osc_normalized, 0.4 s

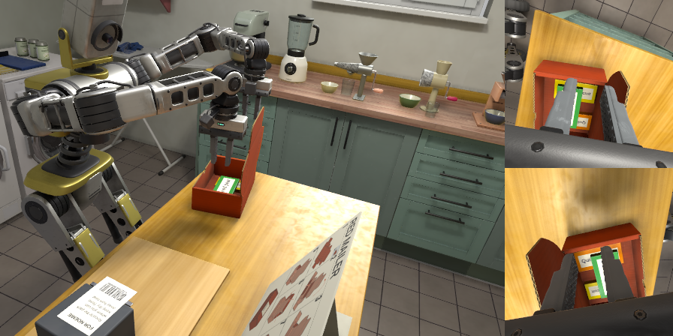R 491 -103 199, 0 0 -100, -100 -9 0, 26. L 476 211 218, 1 -2 -100, 100 3 0, 27. Base. Camera 773 -940 648, -20 86 -47, 96 28 10

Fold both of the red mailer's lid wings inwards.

[0.332, 0.024, 0.086, -0.109, -0.008, 0.000, 0.52, 0.268, -0.069, 0.003, 0.123, 0.022, 0.056, 0.51, 0.000, 0.000, 0.000]
